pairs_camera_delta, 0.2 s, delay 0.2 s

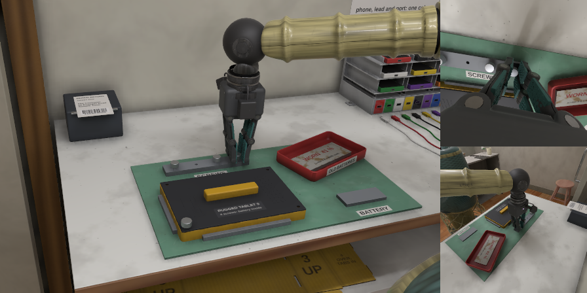R 37 8 997, -5 88 47, 97 -6 22, 13. Camera 513, 5 -88 -47

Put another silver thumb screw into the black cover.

position x=+1 y=-10 z=-5 rotation rx=+0.0 ry=-1.1 rz=-0.6 grip=-6
